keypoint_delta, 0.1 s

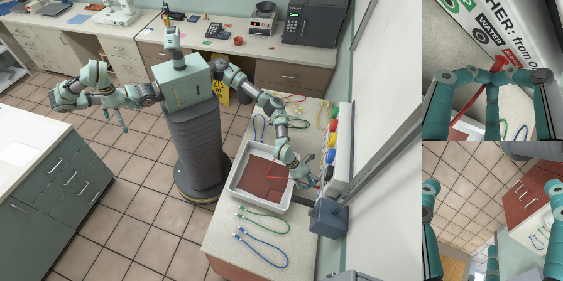R -447 691 684, 1 100 0, 98 -1 -18, 142, tips 0 -82 147, 71 41 147, -71 41 147. L 405 1022 482, 63 68 -38, 56 -73 -39, 2, tips 0 7 130, 7 -6 135, -10 -6 135. Base. Camera 1132, -6 79 61, 100 8 0

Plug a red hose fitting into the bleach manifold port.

R503500499499499500499500500 L509502500500501504506495500t500500500i490508493m513507493 B500500500
